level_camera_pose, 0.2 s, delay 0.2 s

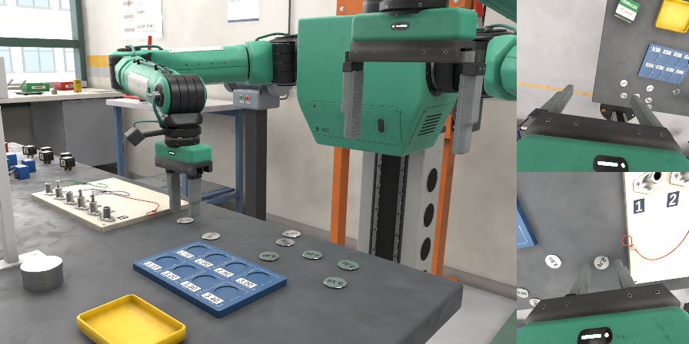R -136 270 839, 0 100 0, -73 0 68, 46. L 151 75 484, 0 100 0, -73 0 68, 110. Camera 298, 0 23 97, 100 -1 0
R466568460500600500427500568046 L538519371500600500427500568110

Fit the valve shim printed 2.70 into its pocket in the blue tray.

R466569459500600500427500568046
